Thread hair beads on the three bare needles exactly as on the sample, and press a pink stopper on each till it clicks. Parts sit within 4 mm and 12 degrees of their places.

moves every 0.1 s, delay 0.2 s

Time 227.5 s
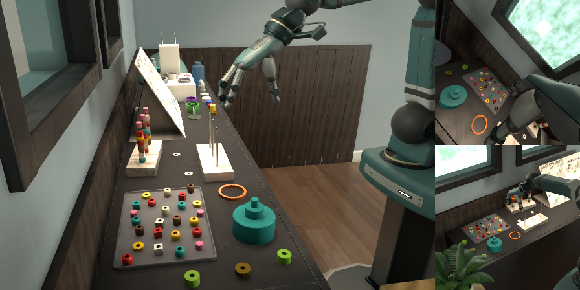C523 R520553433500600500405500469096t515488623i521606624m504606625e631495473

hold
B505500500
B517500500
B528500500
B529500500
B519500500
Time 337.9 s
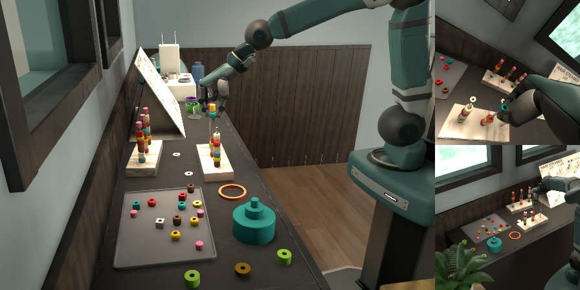C523 R498575479498599490403500525006t515533624i515562625m507545563e612496472

R500523500
R500525500
R500523500t501508498i501493499
R500515500t500503499i500498499
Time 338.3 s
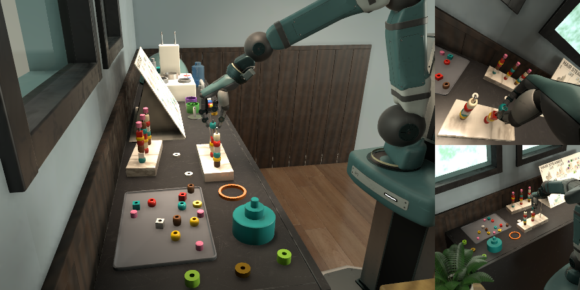C523 R498583479498599490403500525006t515533624i515562625m507545563e610496472

Rt500499500i500501500
Rt500497500i500503500
Rt500496500i500504500
hold
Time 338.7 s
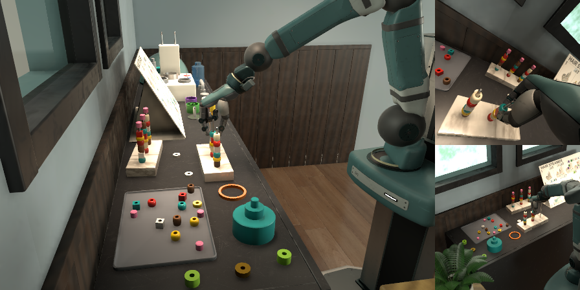C523 R498588479498599490403500524008t515531624i515563625m507545563e607497472

Rt500496500i500501500m500500502
Rt500498500m500500506
Ri500501500
Rm500499506
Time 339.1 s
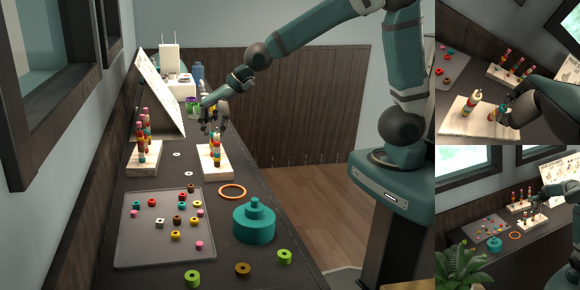C523 R498588479498599490403500524014t515527624i515566625m507545564e607497472

hold
Rm500499504
hold
R500498500
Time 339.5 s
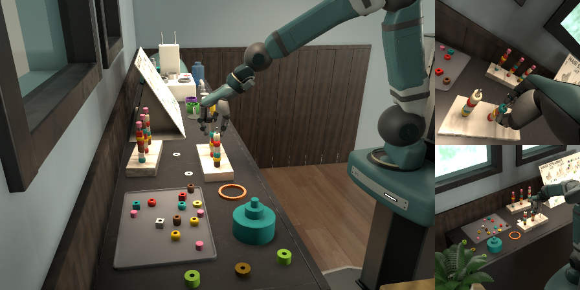C523 R498588479498599490403500524014t515527624i515568625m507544571e607497472

R500488500m500500501
R500476500
R500466497501498500500
R498464492502496500500t501501500
